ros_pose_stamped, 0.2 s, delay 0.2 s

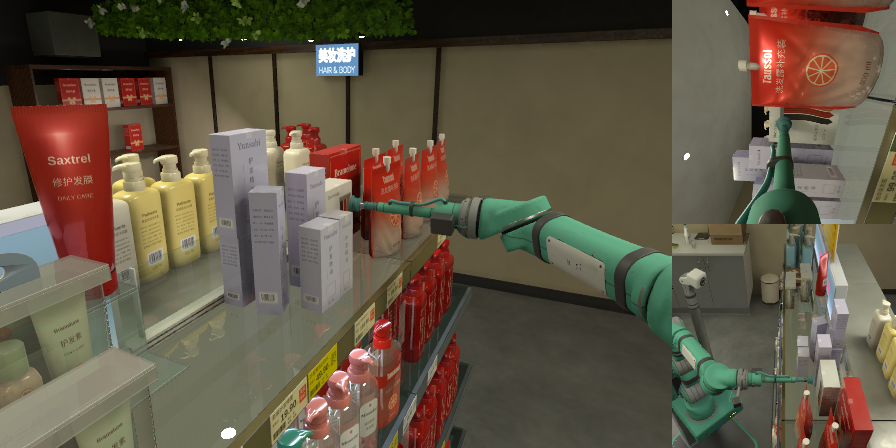R 658 189 1425, 71 71 0, 16 -16 -97, 0. Camera -137 479 1652, 91 -29 -30, -31 -95 -1
pose: {position: {x: 0.6577, y: 0.1891, z: 1.4248}, orientation: {x: -0.681, y: 0.194, z: -0.343, w: 0.617}}
gripper: {position: 0.0000}

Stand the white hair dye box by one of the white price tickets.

pose: {position: {x: 0.6752, y: 0.2080, z: 1.4274}, orientation: {x: -0.681, y: 0.194, z: -0.343, w: 0.617}}
